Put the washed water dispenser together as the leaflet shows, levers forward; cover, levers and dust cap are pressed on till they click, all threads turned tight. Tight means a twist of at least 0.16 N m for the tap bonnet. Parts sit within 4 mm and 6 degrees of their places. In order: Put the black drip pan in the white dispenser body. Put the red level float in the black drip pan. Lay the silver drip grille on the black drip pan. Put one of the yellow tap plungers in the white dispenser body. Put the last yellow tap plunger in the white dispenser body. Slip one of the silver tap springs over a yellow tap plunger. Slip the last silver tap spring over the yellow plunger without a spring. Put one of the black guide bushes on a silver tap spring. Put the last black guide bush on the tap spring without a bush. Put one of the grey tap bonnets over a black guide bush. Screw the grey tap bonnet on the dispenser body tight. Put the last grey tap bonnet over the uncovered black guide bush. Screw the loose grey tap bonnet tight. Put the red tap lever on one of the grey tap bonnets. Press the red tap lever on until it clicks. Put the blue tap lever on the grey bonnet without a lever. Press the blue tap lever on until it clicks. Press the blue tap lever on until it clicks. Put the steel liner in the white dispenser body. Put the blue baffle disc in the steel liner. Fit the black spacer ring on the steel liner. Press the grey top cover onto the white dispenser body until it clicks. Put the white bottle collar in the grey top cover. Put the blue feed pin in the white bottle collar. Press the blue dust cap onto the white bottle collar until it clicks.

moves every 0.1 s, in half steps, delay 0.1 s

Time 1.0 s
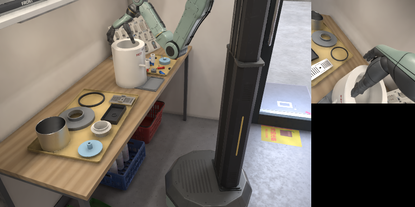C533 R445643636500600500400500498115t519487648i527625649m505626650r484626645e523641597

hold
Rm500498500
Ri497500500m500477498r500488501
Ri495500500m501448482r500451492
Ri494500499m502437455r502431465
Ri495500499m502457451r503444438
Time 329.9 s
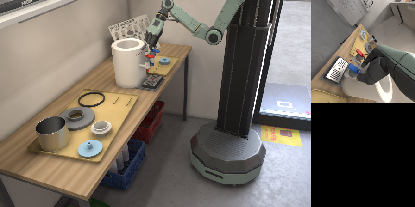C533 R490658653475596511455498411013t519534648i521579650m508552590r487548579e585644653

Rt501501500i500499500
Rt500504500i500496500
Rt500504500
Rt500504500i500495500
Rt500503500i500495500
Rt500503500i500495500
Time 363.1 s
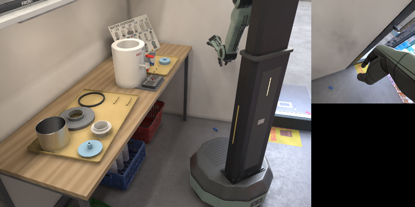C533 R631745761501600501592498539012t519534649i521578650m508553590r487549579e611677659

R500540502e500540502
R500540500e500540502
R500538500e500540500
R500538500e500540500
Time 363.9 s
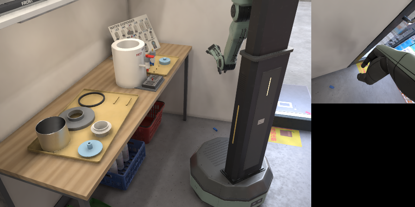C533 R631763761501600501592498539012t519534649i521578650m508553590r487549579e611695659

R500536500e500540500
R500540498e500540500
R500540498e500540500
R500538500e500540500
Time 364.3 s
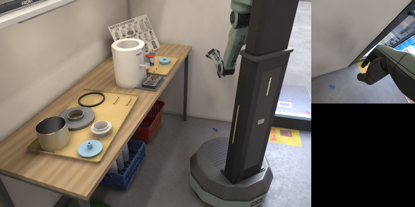C533 R631772761501600501592498539012t519534649i521578650m508553590r487549579e611704659

R500540500e500540502
R500538500e500540502
R500538500e500540502
R500540500e500540502
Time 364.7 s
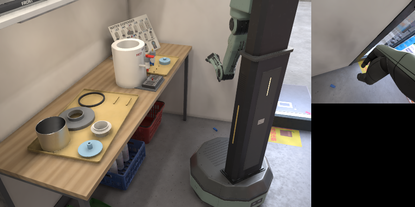C533 R631781760501600501592498539012t519534649i521578650m508553590r487549579e611713659

R500540500e500540502
R500540500e500540502
R500538500e500540500
R500538500e500540500
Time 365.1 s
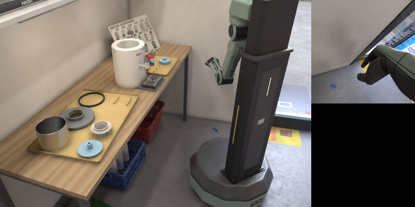C533 R631789761501600501592498539012t519534649i521578650m508553590r487549579e611722659

R500538500e500540500
R500542500e500540502
R500540500e500540500
R500538500e500540500
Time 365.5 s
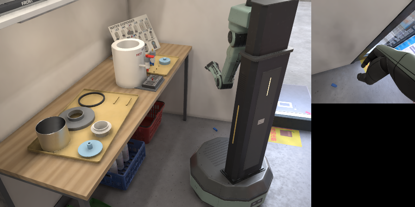C533 R631799761501600501592498539012t519534649i521578650m508553590r487549579e612731659

R500538500e500540500
R500534500e500540500
R500526500e500538500
R500518498e500528500
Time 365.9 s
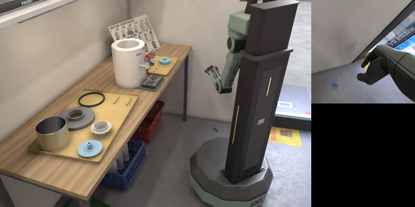C533 R631807761501600501592498539012t519534649i521578650m508553590r487549579e612739659

R500512498e500514500
R498508500e500504502
hold
hold
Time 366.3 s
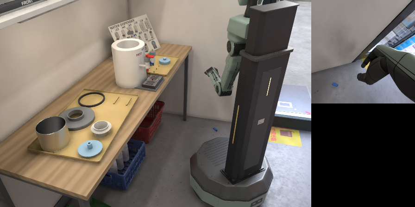C533 R631810760501600501592498539012t519534649i521578650m508553590r487549579e611744659

hold
R502502500
R502508500e500508502
R500514500e500516502
R500522500e500524500
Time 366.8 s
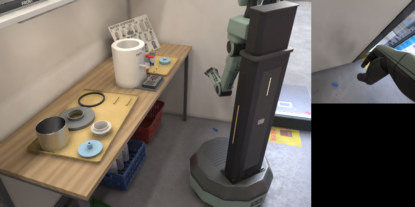C533 R631812760501600501592498539012t519534649i521578650m508553590r487549579e612744659

R500528500e500530500
R500536500e500536500
R500542500e500538502
R500546500e500538502
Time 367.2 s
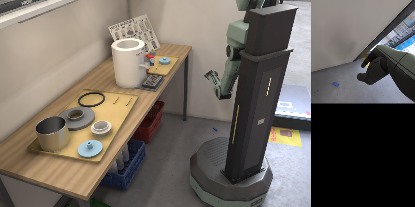C533 R631819761501600501592498539012t519534649i521578650m508553590r487549579e611750659

R500546500e500538502
R500542500e500540500
R500540500e500540500
R500540500e500540500
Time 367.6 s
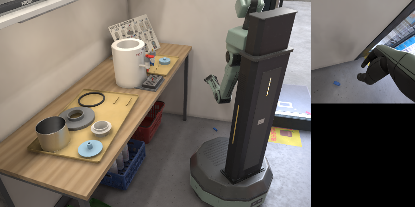C533 R631829761501600501592498539012t519534649i521578650m508553590r487549579e611759659

R500540500e500540500
R500540500e500540500
R500538500e500540500
R500540498e500540500
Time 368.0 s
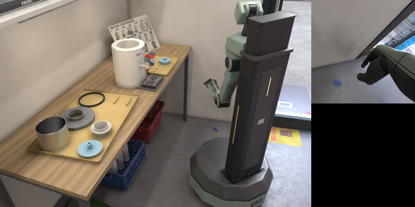C533 R631837761501600501592498539012t519534649i521578650m508553590r487549579e611768659

R500538498e500538500
R500538500e500538502
R500536502e500538502
R500538500e500540500
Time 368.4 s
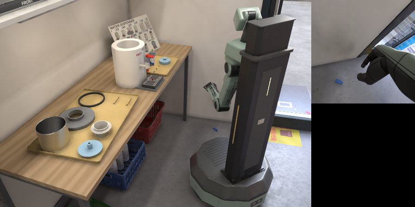C533 R631845760501600501592498539012t519534649i521578650m508553590r487549579e611777659

R500540500e500540500
R500540500e500540500
R500538500e500540500
R500540500e500540500
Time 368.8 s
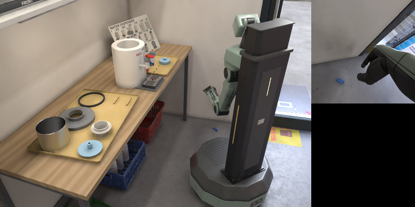C533 R631855761501600501592498539012t519534649i521578650m508553590r487549579e611786659

R500542500e500540500
R500538500e500540500
R500538500e500540500
R500540500e500540500
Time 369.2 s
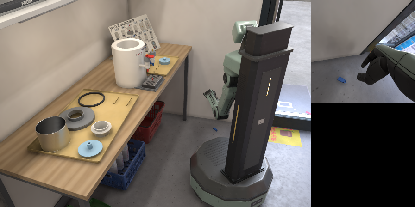C533 R631864761501600501592498539012t519534649i521578650m508553590r487549579e611795659

R500540500e500540500
R500540500e500540500
R500540500e500540500
R500540500e500540500
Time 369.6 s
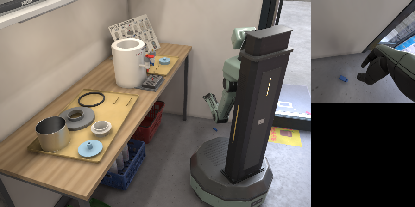C533 R631872761501600501592498539012t519534649i521578650m508553590r487549579e611804659

R500538500e500540500
R500538500e500540500
R500540498e500540500
R500540498e500538500
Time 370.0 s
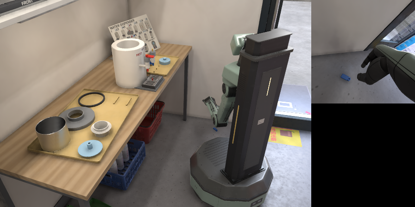C533 R631882761501600501592498539012t519534649i521578650m508553590r487549579e611813659

R500536500e500538502
R500536500e500538502
R500536500e500538502
R500534500e500538500
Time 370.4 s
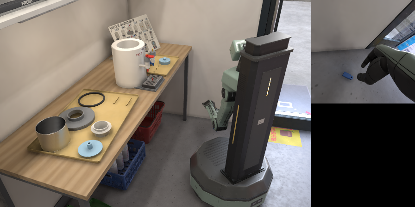C533 R631891760501600501592498539012t519534649i521578650m508553590r487549579e611821659

R500528500e500538500
R500520500e500530500
R500512500e500518500
hold
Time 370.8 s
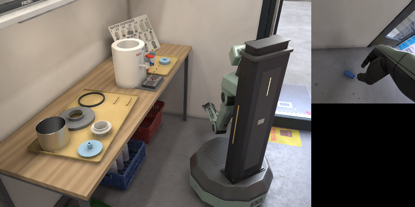C533 R631896760501600501592498539012t519534649i521578650m508553590r487549579e612829659

hold
R500502500
hold
hold
hold
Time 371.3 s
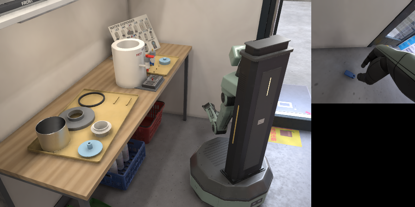C533 R631896760501600501592498539012t519534649i521578650m508553590r487549579e612830659

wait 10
R502520500486500492500
R502538500472500487500
R502538502472500489500
R502532502476498491500
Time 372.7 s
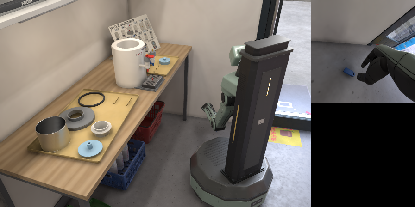C533 R632902760507599487592498540012t519534649i521578650m508553590r487549579e610827666

R500528502480498491500
R498526502488500494500
R498522500496500498500
R500514500
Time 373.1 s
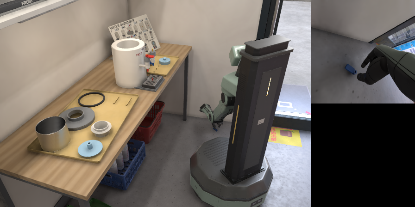C533 R632908760513596475592498540012t519534649i521578650m508553590r487549579e608818679

R500504500
hold
hold
hold
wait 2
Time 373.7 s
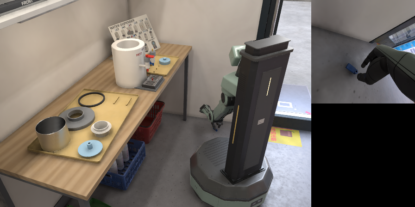C533 R632909760513596475591498541012t519534649i521578650m508553590r487549579e608818680

R500516500498498500500
R500532502
R500532502
R502524500
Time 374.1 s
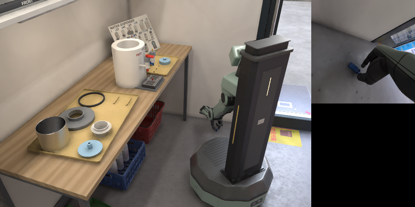C533 R632914760513596474591499541012t519534649i521578650m508553590r487549579e607815684

R500514500
hold
hold
hold
hold
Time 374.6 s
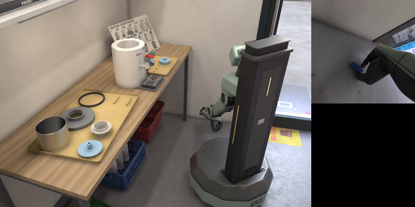C533 R632916760513596475591499541012t519534649i521578650m508553590r487549579e607811688

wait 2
Rt501505500i500498500
R500498500t500506500i500496500
Rt500506500
Rt500505500i500496500
Rt500505500i500496500
